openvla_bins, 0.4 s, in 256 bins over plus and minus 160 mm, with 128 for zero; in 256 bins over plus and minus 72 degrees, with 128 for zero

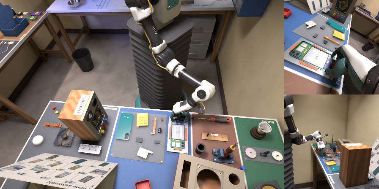R 207 147 908, 9 77 63, -98 -5 19, 30, tips 15 16 124, 15 79 125, 6 44 74, -10 40 66, -22 39 59. Base. Camera 867, -9 -58 -81

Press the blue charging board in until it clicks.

122 123 123 128 125 132 89 128 129 129 128 128 128 128 128 128 128 128 128 128 128 128 128 128 128
